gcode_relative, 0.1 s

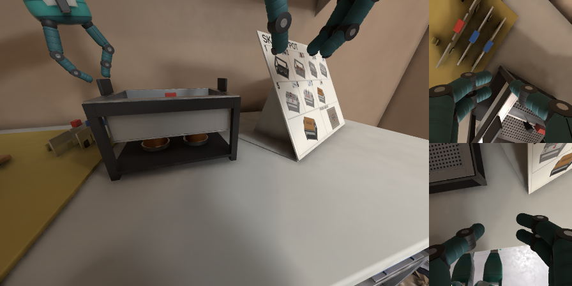R 375 -161 216, 20 0 -98, 0 -100 0, 40, tips 0 -29 145, 12 28 147, -12 28 147. L 609 189 183, 19 -11 -98, 57 -80 20, 22, tips 0 20 145, 12 -19 146, -12 -19 147. Base. Camera 191 -17 178, 89 -17 -43, -19 -98 0

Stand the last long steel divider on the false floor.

T1 G91 G1 X0.0 Y0.0 Z0.0 A0.0 B0.0 C0.0 S39.8
T2 G91 G1 X3.8 Y13.0 Z-6.9 A-0.3 B-0.2 C-4.2 S22.4
